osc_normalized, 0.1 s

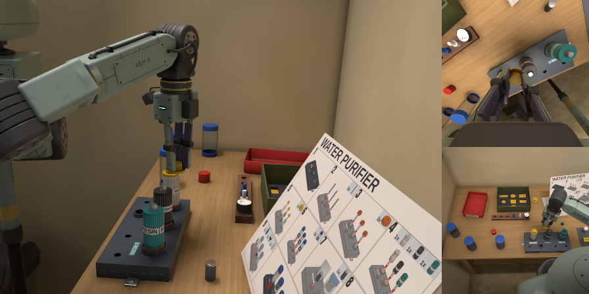R 520 -109 176, 1 1 -100, -71 -71 -1, 22. Base. Camera 437 -935 459, 20 94 -29, 98 -20 4

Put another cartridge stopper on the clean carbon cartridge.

[-0.052, -0.040, -0.003, 0.000, 0.000, 0.000, 0.98, 0.000, 0.000, 0.000]
